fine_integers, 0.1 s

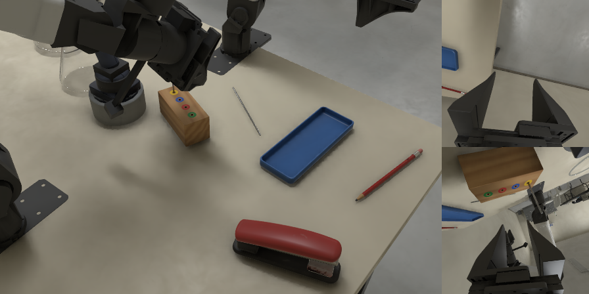R 146 45 117, 2 84 -54, -97 15 20, 44. L 304 390 128, 1 3 -100, 0 100 3, 75. Camera 556 -427 555, -43 58 -70, 81 59 0
14605,4496,11690,-14185,18550,9942,4440,30444,39015,12794,53,31355,474,7500

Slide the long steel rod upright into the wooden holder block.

15365,6141,11964,-12448,20939,9788,4440,30456,39004,12794,59,31356,474,7500
